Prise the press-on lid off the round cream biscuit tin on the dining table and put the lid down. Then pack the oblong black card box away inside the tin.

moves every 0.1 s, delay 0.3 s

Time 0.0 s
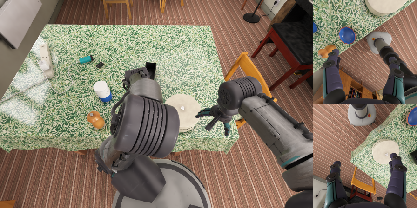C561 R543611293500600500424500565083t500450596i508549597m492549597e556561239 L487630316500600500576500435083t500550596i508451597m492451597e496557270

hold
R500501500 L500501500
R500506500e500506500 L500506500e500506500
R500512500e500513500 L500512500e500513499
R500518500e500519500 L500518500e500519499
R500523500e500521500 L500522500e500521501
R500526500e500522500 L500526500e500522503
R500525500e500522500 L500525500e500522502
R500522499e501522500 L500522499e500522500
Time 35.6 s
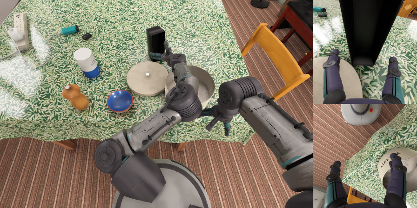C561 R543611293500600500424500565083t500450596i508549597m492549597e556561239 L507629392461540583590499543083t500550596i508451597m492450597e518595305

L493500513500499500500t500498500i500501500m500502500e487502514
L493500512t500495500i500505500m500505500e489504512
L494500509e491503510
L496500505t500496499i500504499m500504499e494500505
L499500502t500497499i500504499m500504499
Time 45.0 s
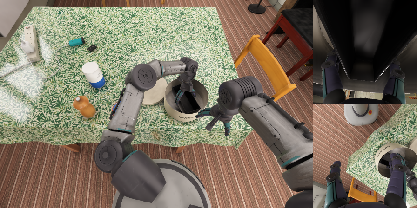C561 R543611293500600500424500565083t500450596i508549597m492549597e556561239 L536654342507594468593505536083t500550596i508450596m492451597e487599327

L494454496
L485458492
L477464488
L476473487
L481482490
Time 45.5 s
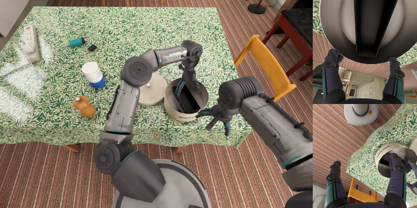C561 R543611293500600500424500565083t500450596i508549597m492549597e556561239 L533632340507594468593505537083t500550596i508450596m492451597e482588325

L490491494499500500500
hold
L500499499
hold
hold
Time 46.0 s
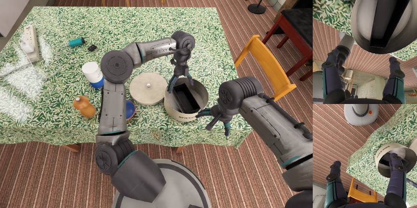C561 R543611293500600500424500565083t500450596i508549597m492549597e556561239 L525624336507594467593505537083t500550596i508450596m492451597e473584324

hold
hold
hold
hold
hold
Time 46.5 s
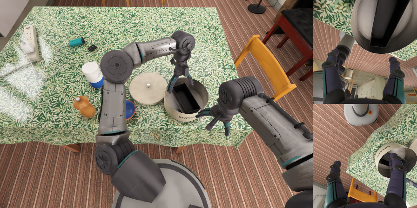C561 R543611293500600500424500565083t500450596i508549597m492549597e556561239 L525623336507594467593505537083t500550596i508450596m492451597e473584324

hold
hold
hold
hold
hold
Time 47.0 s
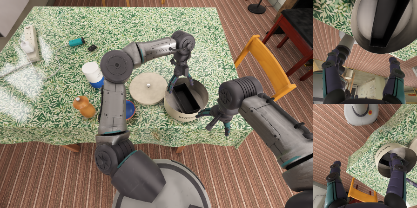C561 R543611293500600500424500565083t500450596i508549597m492549597e556561239 L525623336507594467593505537083t500550596i508450596m492451597e473584324

done
